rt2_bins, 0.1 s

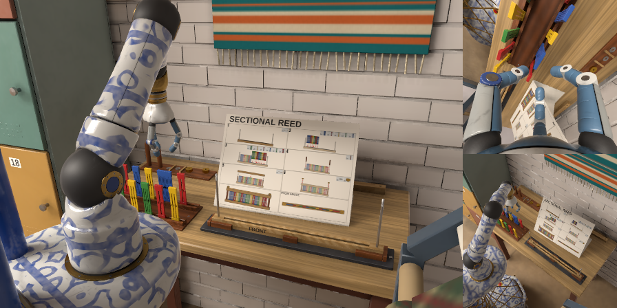R 442 299 201, 0 0 -100, 94 34 -1, 42, tips 0 -29 147, 25 14 146, -25 14 146. Base. Camera -251 -632 664, 67 63 -39, 67 -74 -3

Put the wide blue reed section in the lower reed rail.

0 128 127 124 128 128 128 181 128 128 128 128 128 128 128 128 128 128 128 128
